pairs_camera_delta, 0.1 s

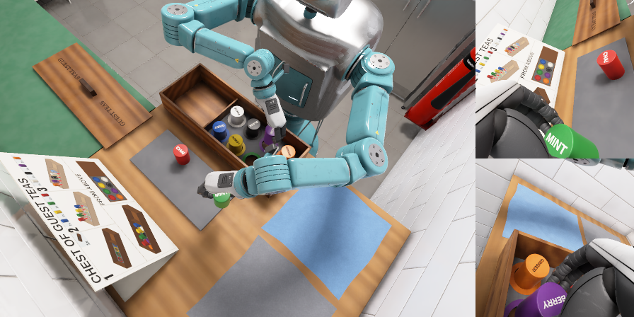R 116 -91 858, 5 39 92, 33 86 -39, 40, tips 15 18 124, 21 72 125, 4 74 125. L -43 90 705, -4 43 90, 99 13 -2, 40, tips 15 -18 124, 21 -72 126, 4 -73 125. Base. Camera 844, 3 -43 -90

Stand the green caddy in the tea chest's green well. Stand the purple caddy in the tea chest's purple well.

R: position x=+0 y=+2 z=+4 grip=-15 thumb thumb_x=+1 thumb_y=+15 thumb_z=-3 index index_x=-1 index_y=-10 index_z=-2 middle middle_x=+0 middle_y=-7 middle_z=-2 | L: position x=+2 y=+1 z=+0 rotation rx=-0.1 ry=+0.3 rz=+0.2 grip=-15 thumb thumb_x=+1 thumb_y=-16 thumb_z=-3 index index_x=-1 index_y=+11 index_z=-2 middle middle_x=+0 middle_y=+6 middle_z=-1 | base forward=+0 left=+0 turn_left=+0.0
